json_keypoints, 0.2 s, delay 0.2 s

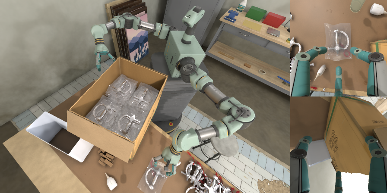R 570 64 292, -16 76 -63, -58 44 68, 142, tips 0 -82 147, 71 41 147, -71 41 147. L 259 684 138, 25 30 -92, 96 -21 20, 69, tips 0 42 146, 37 -21 147, -37 -21 147. Camera 459 769 940, -16 -56 -81, -99 13 11
{"right": {"points": [588.6, -27.6, 367.1, 616.9, 28.4, 236.6, 522.9, 100.0, 347.7], "thumb": [0.0, -81.8, 146.7], "index": [70.7, 40.8, 146.7], "middle": [-70.7, 40.8, 146.7]}, "left": {"points": [228.8, 648.0, 248.0, 302.0, 674.6, 146.3, 216.4, 693.0, 128.7], "thumb": [0.0, 42.5, 146.5], "index": [37.1, -21.2, 146.5], "middle": [-37.1, -21.2, 146.6]}}

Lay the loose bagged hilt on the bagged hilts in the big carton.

{"right": {"points": [588.5, -27.5, 366.7, 616.7, 28.5, 236.2, 522.8, 100.1, 347.2]}, "left": {"points": [229.3, 650.1, 189.9, 302.3, 677.1, 88.1, 216.1, 694.8, 70.6], "thumb": [0.0, 42.7, 146.5], "index": [36.8, -21.6, 146.6], "middle": [-36.8, -21.6, 146.6]}}
